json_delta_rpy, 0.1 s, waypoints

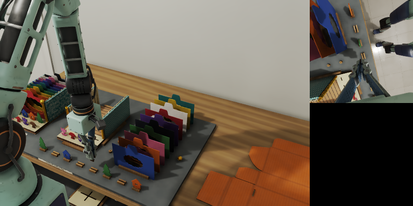R 362 50 884, 1 0 -100, -100 1 -1, 2. Base. Camera -228 -503 1620, 73 38 -56, 46 -89 0

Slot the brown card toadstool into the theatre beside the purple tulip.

{"arm": {"position": {"x": 61.8, "y": 54.6, "z": 10.0}, "rotation": {"roll": 0.2, "pitch": 0.2, "yaw": 0.1}, "grip": 0.00}, "base": {"forward": 0.4, "left": 0.1, "turn_left": 0.0}}
